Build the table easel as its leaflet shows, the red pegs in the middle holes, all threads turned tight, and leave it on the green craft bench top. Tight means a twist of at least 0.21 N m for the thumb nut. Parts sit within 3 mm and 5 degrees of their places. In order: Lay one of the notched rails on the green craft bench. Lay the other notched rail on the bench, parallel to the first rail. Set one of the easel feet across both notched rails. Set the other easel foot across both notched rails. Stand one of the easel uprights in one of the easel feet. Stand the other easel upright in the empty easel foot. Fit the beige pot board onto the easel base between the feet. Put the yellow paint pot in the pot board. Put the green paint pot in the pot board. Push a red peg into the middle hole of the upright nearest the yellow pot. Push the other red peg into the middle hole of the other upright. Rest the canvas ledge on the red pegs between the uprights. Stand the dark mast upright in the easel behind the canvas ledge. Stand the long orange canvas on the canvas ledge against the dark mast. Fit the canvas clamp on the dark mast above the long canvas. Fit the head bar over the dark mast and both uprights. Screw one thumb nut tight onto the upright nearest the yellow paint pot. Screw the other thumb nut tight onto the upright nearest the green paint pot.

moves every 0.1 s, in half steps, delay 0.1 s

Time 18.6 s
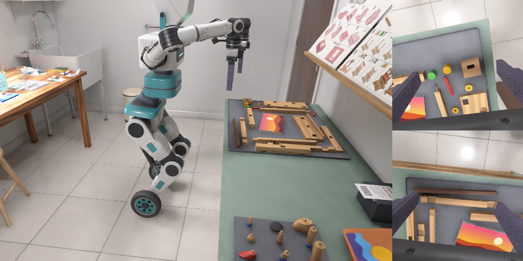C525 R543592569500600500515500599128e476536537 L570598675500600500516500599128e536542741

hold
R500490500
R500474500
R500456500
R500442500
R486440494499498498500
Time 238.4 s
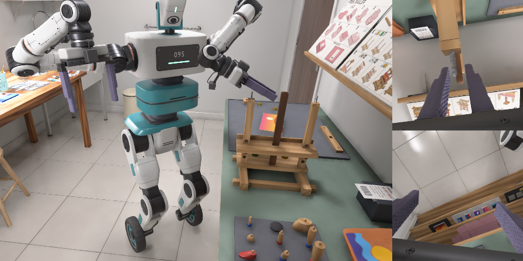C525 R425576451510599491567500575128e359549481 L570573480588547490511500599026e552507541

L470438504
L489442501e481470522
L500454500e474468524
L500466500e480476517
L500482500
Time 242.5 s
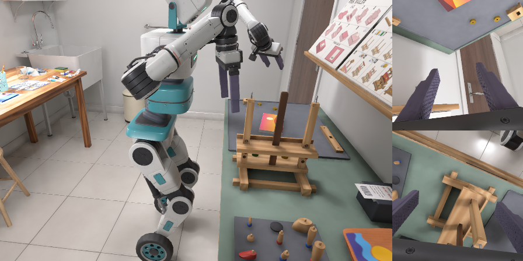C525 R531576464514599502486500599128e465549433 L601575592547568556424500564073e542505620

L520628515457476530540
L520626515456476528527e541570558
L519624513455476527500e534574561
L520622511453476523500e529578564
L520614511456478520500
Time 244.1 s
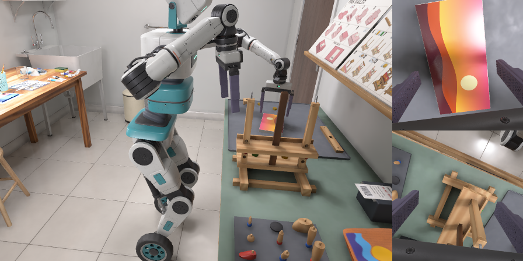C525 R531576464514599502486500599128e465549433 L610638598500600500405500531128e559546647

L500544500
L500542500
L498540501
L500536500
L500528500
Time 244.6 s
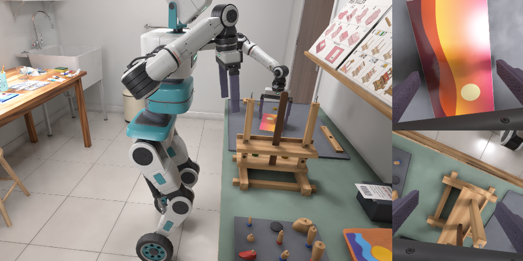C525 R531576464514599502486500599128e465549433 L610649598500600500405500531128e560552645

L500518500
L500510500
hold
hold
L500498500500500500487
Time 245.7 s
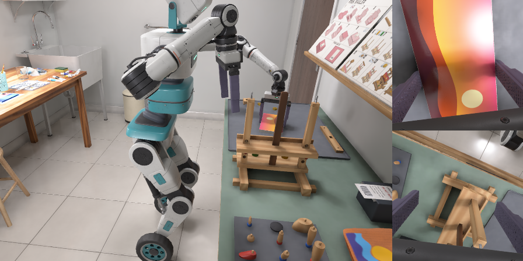C525 R531576464514599502486500599128e465549433 L610653598500600500405500531120e560555645

L500500500500500500494
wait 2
R506494519505504502500 L500484500
R513488544511510504500 L500466500e499474503
R523480571518516505500 L499446498
R531472594524522505494 L498434495501496502500
R539468612530526504500 L490430487503482512500
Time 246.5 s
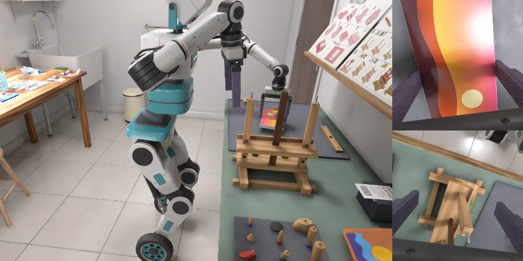C525 R535572479511599513498487599128e473541434 L610642597499600500404499529120e559548646

R543470625532526503474e542442516 L480432474504466520500
R547476630534526502500 L473438464503454527500
R549484629535526500475 L467444460502450530500
R552498630536526497500e537478514 L460448459499448531500
R552508630537526494481e533480516 L456446460496446530500
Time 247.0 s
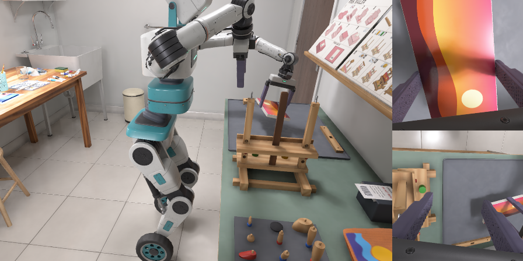C525 R547567511515592536520461590082e483529438 L603627589477597498403477493120e560545637

R551518628536526493500e535486515 L446444467492446530500
R551526624533524492485e540486517 L437444471489448529500
R548530617531522491500 L426444476484448529500
R545530605528520490500 L419444481482448528500
R537530584520514491500 L416446487481450526500
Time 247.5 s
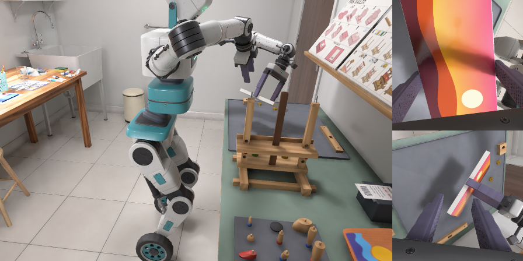C525 R562574547532575558536434566048e498523446 L583610580458585468432447449120e557541652

R529532564512508492500 L418448488481452522500e453486606
R521530541 L430456490481460517500e451490592
R515524524 L447466493484470514500
R509512511 L463476495489478509500
R503504503 L474484496492484506500
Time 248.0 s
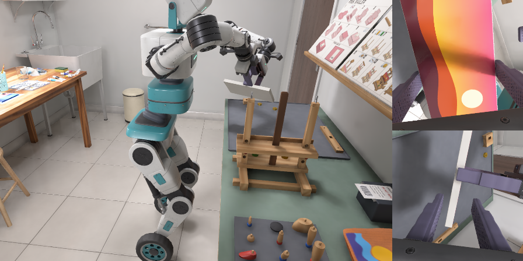C525 R567581558536571560537430561048e507520452 L567600578462573443460432439120e547539672

L486492498
L496496500
hold
hold
R507512510e510496509
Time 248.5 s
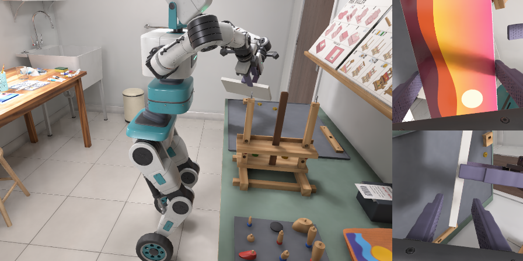C525 R567581558536571560537429561048e507520452 L565598578463571440464429439120e543539677

R513526520503500501500e522494519
R515530524
R513530525
R513528525 L500500500
R514526522
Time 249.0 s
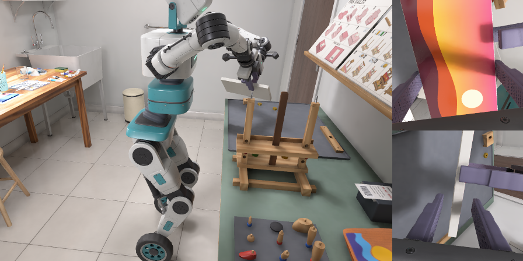C525 R571588564536570561537429560048e515519459 L565598578463571440464429439120e543540677

R510520517
R507512510
R504506505
hold
hold
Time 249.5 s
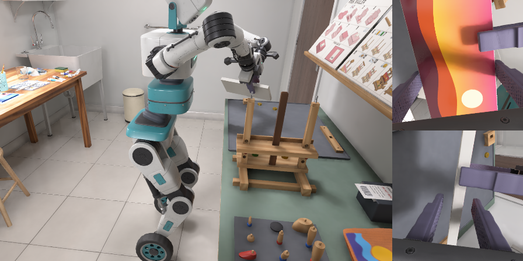C525 R573592567536570561537429560048e518519462 L565598578463571440464429439120e543540677

R498500501500500500461
hold
R500500500
hold
hold
hold
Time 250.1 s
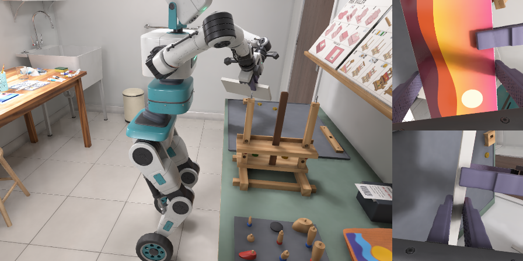C525 R573592567536570561537429560016e518519462 L565598578463571440464429439120e543540677

hold
R500500500500500500494
hold
hold
hold
hold
L500500500500500500510
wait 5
L503490507
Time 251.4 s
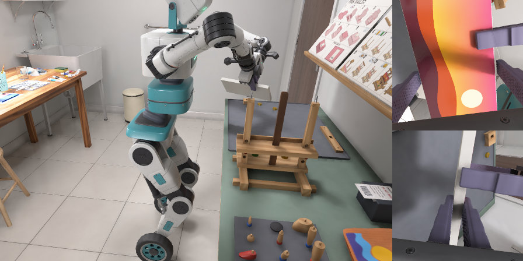C525 R573592567536571561537429560016e518519462 L565598578463571440464429439128e543540677

L512474521
R500490500 L519464533
R500476500 L520460535
R503464492498498501500 L519460533
R507458482495496502500 L521460532
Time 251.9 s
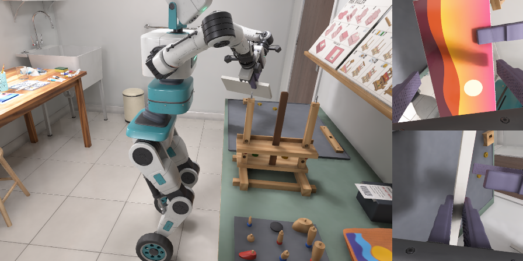C525 R573588567536571561537429561016e517518461 L569590585464571439464429439128e541538679

R514468459488492508500 L516470526
R523486433479486512500e498516486 L508486512
R532502409472482515500
R536508394465480515500
R538512384461478515500
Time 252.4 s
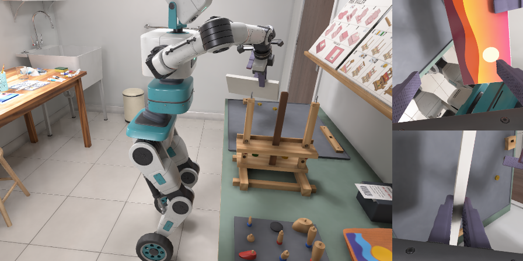C525 R579584549521584549535446577016e516522458 L571585589464571440464429439128e540537680

R540512379456476515500e525492532
R541510376455476511500e529486540
R543508376456476509500e529488540
R540510379459480507500e524494535
R533510387465484505500e517500523
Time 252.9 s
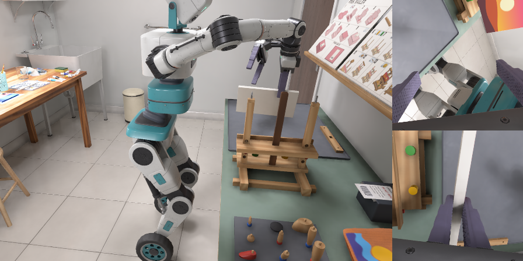C525 R589586516502599516518484597016e523521465 L571585589463571440464429439128e540537680

R521510401474488501500e503502503
R511512421484494498500
R502512440493498499500
R498508457
R497504473
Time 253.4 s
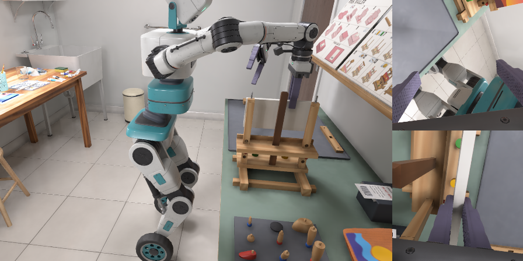C525 R593589494500600501511499599016e524523465 L571585589463571440464429439128e540537680

hold
hold
hold
R500496491499500503500
R500494480
